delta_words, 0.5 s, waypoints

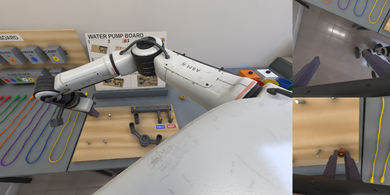R -267 460 287, 5 96 27, -98 0 19, 20. L -502 241 -103, 0 100 0, 83 0 56, 128. Base. Head -34 49. Camera 511, 0 76 66, 100 0 0

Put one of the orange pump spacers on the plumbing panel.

R down 20 tipaway 0 open 12 L right 0
